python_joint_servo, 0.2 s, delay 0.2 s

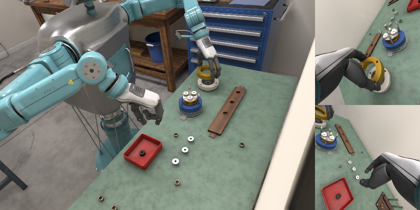R joints 113 81 -84 122 84 -71 28, 475 -330 169, 0 0 -100, 96 27 0, 13, tips 15 27 124, 16 67 126, 7 43 74. L joints 106 39 -95 107 73 -55 35, 543 80 85, 0 0 -100, -77 64 0, 85, tips 16 2 125, 24 -98 125, 6 -98 125. Torso joints 235. Base. Camera 722 -700 606, -38 66 -65, 91 39 -14
right.servo_j([1.979, 1.411, -1.473, 2.133, 1.471, -1.242, 0.491])
right.gripper.move(0.013)
right.move_thumb(0.015, 0.027, 0.124)
right.move_index(0.016, 0.067, 0.126)
right.move_middle(0.007, 0.043, 0.074)
left.servo_j([1.845, 0.673, -1.653, 1.866, 1.266, -0.967, 0.611])
left.gripper.move(0.085)
left.move_thumb(0.016, 0.002, 0.125)
left.move_index(0.024, -0.098, 0.125)
left.move_middle(0.006, -0.098, 0.125)
torso.move(0.235)
base.move(0.000, 0.000, 0.000)

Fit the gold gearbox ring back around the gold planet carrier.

right.servo_j([1.981, 1.412, -1.472, 2.134, 1.473, -1.244, 0.491])
right.move_index(0.016, 0.066, 0.126)
left.servo_j([1.960, 0.446, -1.595, 1.793, 1.334, -1.087, 0.741])
left.gripper.move(0.070)
left.move_thumb(0.017, -0.038, 0.122)
left.move_index(0.023, -0.078, 0.127)
left.move_middle(0.006, -0.078, 0.124)
